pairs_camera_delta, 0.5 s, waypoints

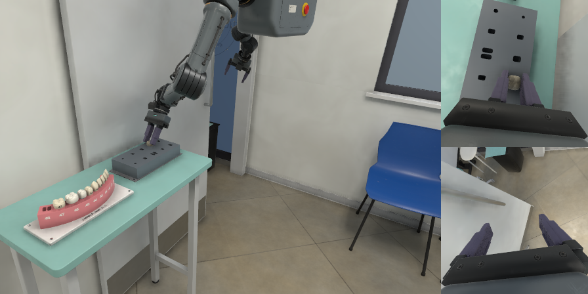R 79 -390 1710, -31 54 78, 91 40 8, 94. L -298 -26 1312, -33 94 -10, -86 -25 44, 26. Base. Camera 618, 6 -90 -42

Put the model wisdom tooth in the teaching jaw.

R: position x=+0 y=+0 z=+0 | L: position x=+0 y=-27 z=-14 rotation rx=+0.2 ry=+0.6 rz=+0.3 grip=-26 | base forward=+0 left=+0 turn_left=+0.0
